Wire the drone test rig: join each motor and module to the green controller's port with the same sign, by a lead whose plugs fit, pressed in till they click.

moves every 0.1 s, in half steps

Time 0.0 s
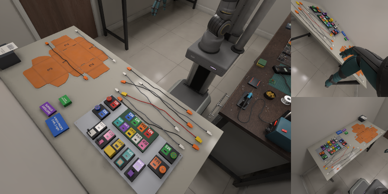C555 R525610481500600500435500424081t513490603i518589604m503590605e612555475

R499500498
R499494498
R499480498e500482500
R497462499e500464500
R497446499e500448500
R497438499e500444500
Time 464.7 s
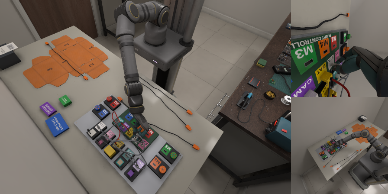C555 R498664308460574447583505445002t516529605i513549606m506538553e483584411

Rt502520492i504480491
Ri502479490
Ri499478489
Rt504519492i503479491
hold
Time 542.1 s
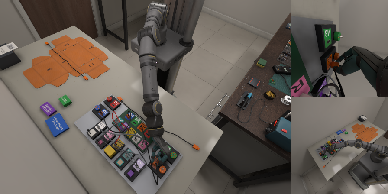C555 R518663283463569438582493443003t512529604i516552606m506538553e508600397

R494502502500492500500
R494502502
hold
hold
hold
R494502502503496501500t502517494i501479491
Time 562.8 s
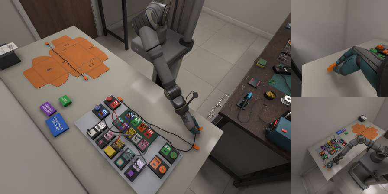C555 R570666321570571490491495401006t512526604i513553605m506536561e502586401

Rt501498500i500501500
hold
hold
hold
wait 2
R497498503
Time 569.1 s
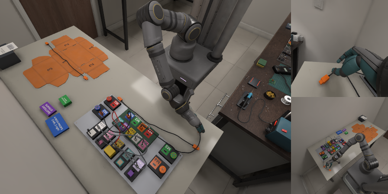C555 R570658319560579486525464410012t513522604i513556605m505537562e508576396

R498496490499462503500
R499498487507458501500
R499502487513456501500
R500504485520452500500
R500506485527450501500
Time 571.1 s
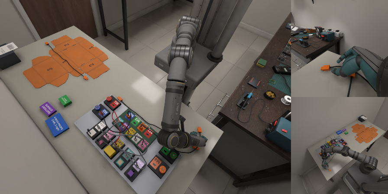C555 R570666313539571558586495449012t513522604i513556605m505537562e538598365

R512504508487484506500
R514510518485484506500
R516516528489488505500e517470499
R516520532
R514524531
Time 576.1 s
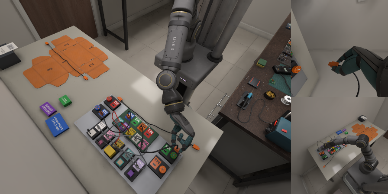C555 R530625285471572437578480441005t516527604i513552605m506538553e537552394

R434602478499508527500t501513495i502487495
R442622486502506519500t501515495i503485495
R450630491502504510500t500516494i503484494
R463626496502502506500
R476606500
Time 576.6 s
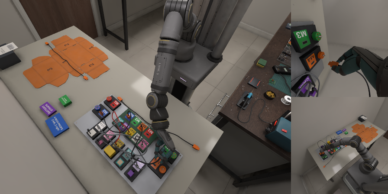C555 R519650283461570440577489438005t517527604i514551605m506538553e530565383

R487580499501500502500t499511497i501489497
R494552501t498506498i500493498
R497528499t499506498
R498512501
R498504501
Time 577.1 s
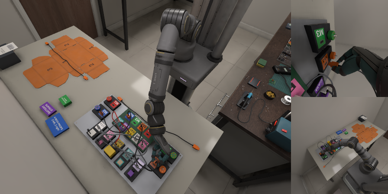C555 R518660282461570440578490438006t516527604i513552605m506538553e528572379

hold
hold
hold
R498508501t500508498i501492498
R498514501
R498510501502494499500
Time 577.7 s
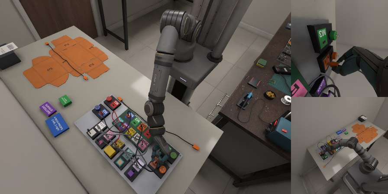C555 R518661282461570440578490438005t516527604i513552606m506538553e528573378

R496500502502490499500
R494494502502490499500
R496498502502494499500
R498500501
R498504501
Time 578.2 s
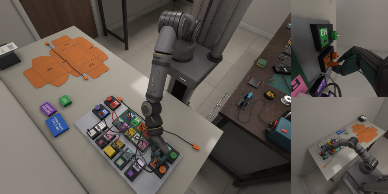C555 R518661282464571439581491441005t516527604i513552606m506538553e527574379

R498506501
R498506501
R498506501497502497500
R498508501496504495500
Rt500509498i502490497
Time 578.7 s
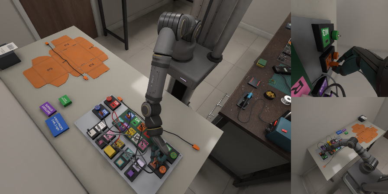C555 R518663282464570438580488441005t515527604i513552606m506538553e526575378

Rt501511497i502488496
Rt501513496i502486495
Rt502515495i503484494
Rt502517494i503482493
Rt502519493i503481492
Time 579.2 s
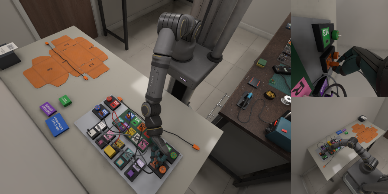C555 R518663282464570438579488440005t515527604i513551605m506538553e526575378

hold
Rt503518493
R499506503497504499500t504524489i505476489
R500512504490510498500t503525488i505475488
R498516505485512496500
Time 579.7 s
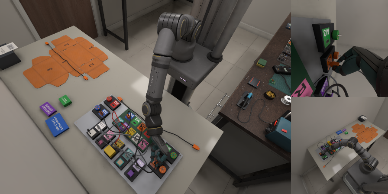C555 R518663283463568437577485438004t515528604i513551605m506538553e526575378

R494518507486510493500
R492516506490506491500
R493514503492504491500
R496512502496502495500
R498512501503500501500t505523490
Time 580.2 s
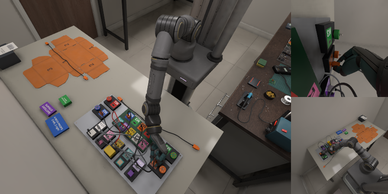C555 R517664283464565433574477437003t514529603i513552605m506538553e524577378

R502512499509500507500
R503512497514500513500
R505512496514500513500i505473487
R503512497511500510500
R500512500503500503500
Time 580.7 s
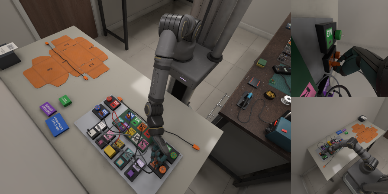C555 R518664283459567438576487436003t513529603i513552605m506538553e527576377

R497512503498500494500
R493512505493500488500
R492512506489500485500t507523489i505473487
hold
R496512502498502496500
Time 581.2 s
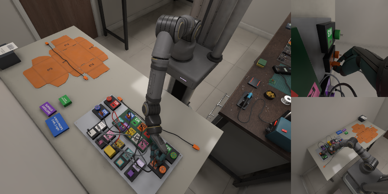C555 R517664283463565434575478437003t514529603i513552605m506538553e525577378

R500512500505502502500
R502512499509500507500
R501512497509500507500
hold
hold
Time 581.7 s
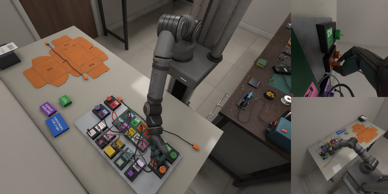C555 R517664283461566436575483436003t514529603i513552605m506538553e526576377

R500512500
hold
Rt507523490
Rt507524489
R500514500503498503500
R502514499507496506500
R503516497511494510500
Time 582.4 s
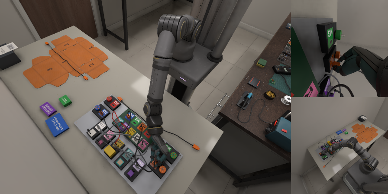C555 R517665283460566436576485437003t515529603i513552605m506538553e526576377

R503516497514492512500
R503514497511494510500
R501514497509498507500
R501514497503500503500
R500514500501500497500
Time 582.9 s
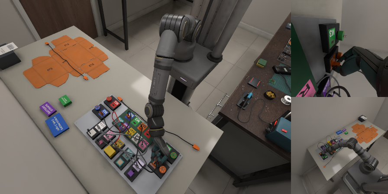C555 R518665283458567439579494439003t515529603i513552605m506538553e528576377

R496516502494500492500
R495516504493500490500
R496516502497500493500
R498514501502500499500
R500514500505500502500
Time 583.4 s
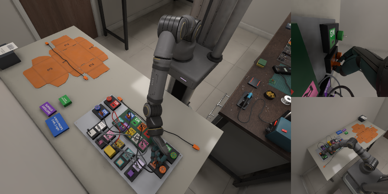C555 R518666283461567437578488439003t515529603i513552605m506538553e526577377

hold
Rt508525489
hold
R498514501
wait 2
R498508501
R500502500t505519492i504479491
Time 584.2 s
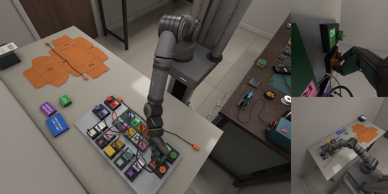C555 R518666283460567438579490439003t516529604i513552605m506538553e527576377

R500500500t502507498i501492498
Rt500499500i500501500
Rt500499500
Rt500499500i500502500
Rt500499500i500502500
Rt500498500i500503500
Rt500498500i500504500
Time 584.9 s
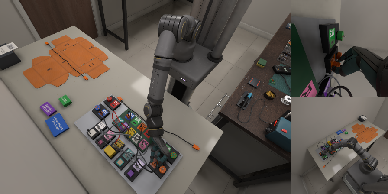C555 R518665283460568438579490439008t516525604i513554605m506538553e527576377

hold
Ri500504500
Ri500505500
R503496503
R507490506
R512484512i500505501
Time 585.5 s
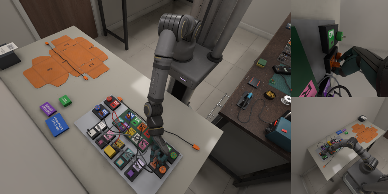C555 R518665283460568438579490439011t516524604i513557605m506538553e527575377

R516476521
R527458543502500499500
R540440563503498497500i500499500m500500501
R551428578504500485500t499499500i500497500m500499505
R557426582505502472500t498498501m500498506
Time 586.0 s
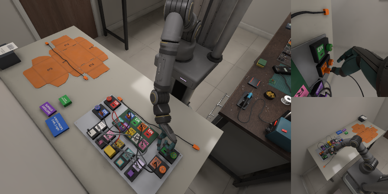C555 R526654294463570439578488439011t515524604i513558606m506537556e530563384

R554436570510510457500m500499506
R548450556514516446500t498499500m500500502
R540464542518524440500m500500502
R535474531519528439500m500500502
R532480523520532441500
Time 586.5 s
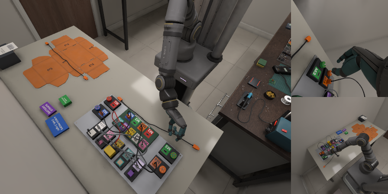C555 R536646305486586451559467426012t513522604i513557606m506536560e532553395

R528486520521534443500m500500502
R529490516519536444500
R527494512520538446500
R526498510520540446500
R526502509521540447500
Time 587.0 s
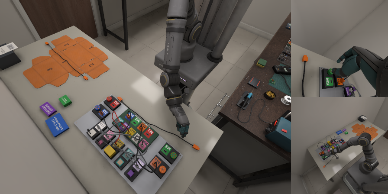C555 R543645308511593464522463410012t513522604i513557606m506536562e533551398

R525506507519542448500
R524510505518544451500
R524516505518544451500
R526518504515544450500
R525524502513546451500
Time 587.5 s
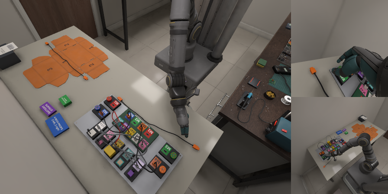C555 R550647309535589469480475405012t513522604i513557606m506536562e533551397

R525530502511548450500
R527540501507548451500
R526548500504548453500
R524560500500544459500
R518568501496540467500
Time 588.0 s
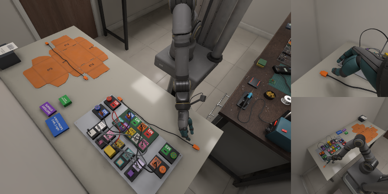C555 R556656309550575457443491418012t513522604i513557606m506536562e533556390

R512566502497528477500
R507554501497516488500
R503536501
R500520500
R498508501500502500500
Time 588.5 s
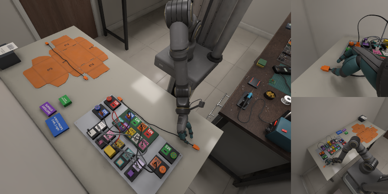C555 R557666309551570451435495424012t513522604i513557606m506536562e531565382

hold
hold
hold
R505502496
R513506490
R523514483
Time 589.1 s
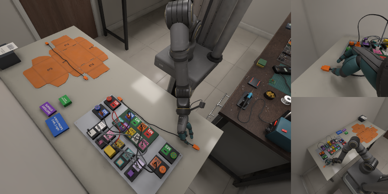C555 R558666308551571451434495425012t513522604i513557606m506536562e532566381

R528520479500502500500
R527526477
R524530481
R517526488
R508520494
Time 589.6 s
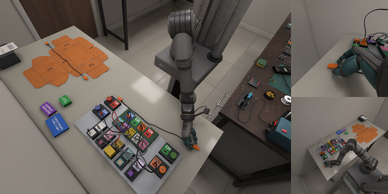C555 R564672304551571450434495425012t513522604i513557606m506536562e534572376

hold
hold
R500506500t497500501i500496500
Rt497503501i500494500
Ri500494500
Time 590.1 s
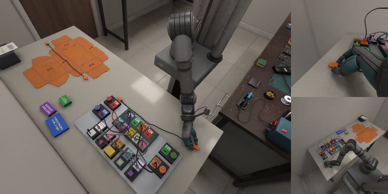C555 R564672304551570450434495425008t516524605i513554606m506536562e534573375

Rt497504500i500493500
Rt497506499i501492499
Rt497503499i500495499
Rt498510497i501489496m500501499
Rt499517494i503482493m500500498
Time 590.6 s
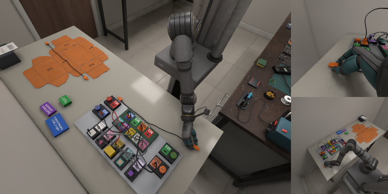C555 R564672303550570450434494425005t516526605i513551606m506537561e534573375

Rt500522492i504478490m500500497
hold
Rm500500497
hold
Rt499521492m500500497
hold
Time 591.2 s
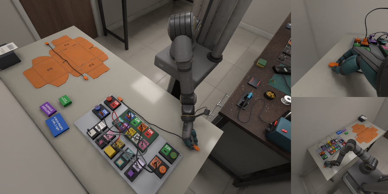C555 R564672303550570450434494425004t516527605i513550605m506536556e534573375

hold
R499498503503500503500m500500498
R501486502505498507500
R501464502509492516500
R503440501511486526500t499518494i503482493m500501498
R505424502515478535500t499512496i502488496
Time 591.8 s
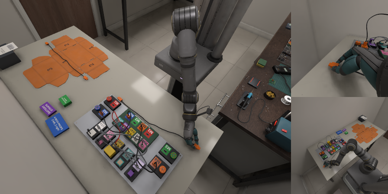C555 R564668304547576455437492423004t515527605i513550605m506537554e538567377

R505416502517472540500t499510497i502490497
R508412503517468540500
R508414503517464540500
R509416505516460537500
R509418505517456534500
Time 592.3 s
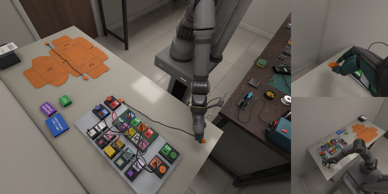C555 R566651305530592474460487409005t515526605i513551606m506538553e550551390

R508422508516454532500
R508424508515454530500
R508426509515454530500
R510426509515452529500
R509428511514450527500
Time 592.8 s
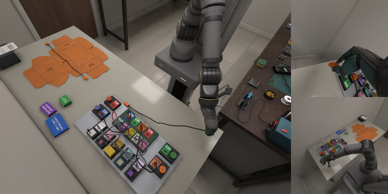C555 R567635307514599492495493400005t515526605i513551606m506538553e554545400

R510430513510448524500
R510432513510448522500t501511497
R511434515506448519500
R511436515505446515500
R510436518502446514500
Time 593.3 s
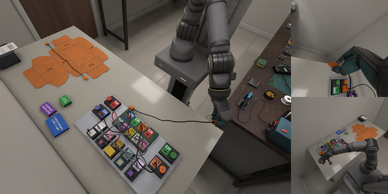C555 R570621310499600501533501406005t515526605i513551606m506538553e552543405

R510436518500444511500
R511438519500444509500t500512496i501489496
R509440520498444505500
R510442522497442503500t501514496i502487496
R508444523494442502500t501511497i502489497
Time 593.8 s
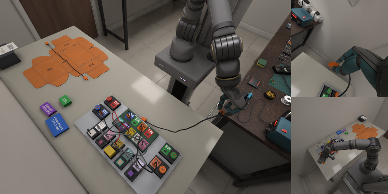C555 R572608314493600498568504426005t515527605i513551606m506538553e551542408

R508444525494442501500t500513496i502486495
R507444527493442499500t500515495i502484494
R508444529492444497500t500513496i502486495
R509446531491444495500t500515495i503485494
R507446532491444495500t500517494i503483493
